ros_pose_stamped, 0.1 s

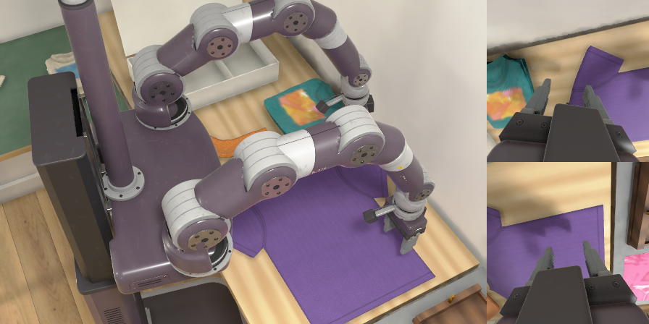R 541 -155 90, 5 1 -100, 18 -98 0, 58. L 559 174 110, 14 -2 -99, -17 -98 -1, 65. Base. Camera -11 -793 1313, 16 61 -78, 97 -26 0
right_pose: {position: {x: 0.5406, y: -0.1550, z: 0.0896}, orientation: {x: -0.995, y: -0.092, z: -0.026, w: 0.003}}
right_gripper: {position: 0.0580}
left_pose: {position: {x: 0.5595, y: 0.1738, z: 0.1101}, orientation: {x: 0.994, y: -0.087, z: 0.071, w: 0.002}}
left_gripper: {position: 0.0650}
base: {forward: 0.0000, left: 0.0000, turn_left: 0.000}

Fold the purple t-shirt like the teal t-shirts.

right_pose: {position: {x: 0.5562, y: -0.1662, z: 0.0805}, orientation: {x: -0.995, y: -0.096, z: -0.029, w: 0.003}}
left_pose: {position: {x: 0.5729, y: 0.1509, z: 0.0971}, orientation: {x: 0.992, y: -0.100, z: 0.074, w: 0.008}}
left_gripper: {position: 0.0620}
